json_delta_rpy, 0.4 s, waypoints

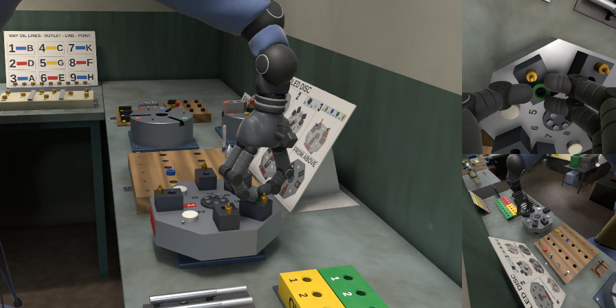R 465 -892 934, -11 5 -99, -98 14 11, 12, tips 0 -18 158, 15 15 160, -15 17 161. Camera -166 -1609 1356, 59 74 -33, 79 -61 3

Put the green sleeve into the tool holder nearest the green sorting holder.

{"arm": {"position": {"x": 0.5, "y": 2.3, "z": 8.9}, "grip": 0.13, "thumb": {"thumb_x": 0.0, "thumb_y": -4.8, "thumb_z": -0.2}, "index": {"index_x": 0.0, "index_y": 5.0, "index_z": 0.1}, "middle": {"middle_x": 0.0, "middle_y": 5.1, "middle_z": 0.1}}}
